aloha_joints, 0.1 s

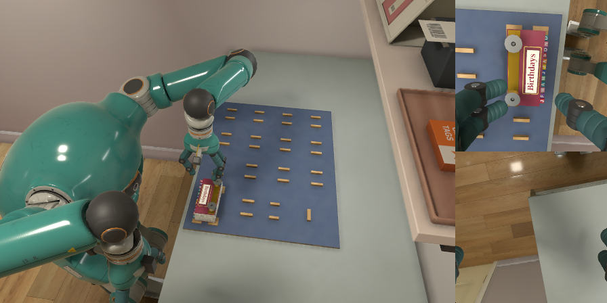R joints 46 134 9 106 137 -99 -59, 371 -346 1073, 0 0 -100, 0 100 0, 126, tips 0 -75 146, 12 74 147, -12 74 147. L joints 129 55 -59 122 -65 100 -72, 356 56 969, 0 -1 -100, -99 -12 0, 45, tips 0 32 145, 12 -30 147, -12 -30 147. Torso joints 337. Base. Camera 615 -611 1754, -19 68 -70, 96 27 0
[2.255, 0.954, -1.033, 2.134, -1.133, 1.753, -1.251, 0.36, 0.000, 0.032, 0.145, 0.012, -0.030, 0.147, -0.012, -0.030, 0.147, 0.802, 2.340, 0.159, 1.851, 2.391, -1.728, -1.034, 1.00, 0.000, -0.075, 0.146, 0.012, 0.074, 0.147, -0.012, 0.074, 0.147, 0.337, 0.000, 0.000, 0.000]

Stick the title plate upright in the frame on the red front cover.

[2.286, 0.959, -1.040, 2.115, -1.107, 1.757, -1.263, 0.36, 0.000, 0.032, 0.146, 0.012, -0.030, 0.147, -0.012, -0.030, 0.147, 0.801, 2.340, 0.159, 1.851, 2.391, -1.728, -1.034, 1.00, 0.000, -0.075, 0.146, 0.012, 0.074, 0.147, -0.012, 0.074, 0.147, 0.336, 0.000, 0.000, 0.000]
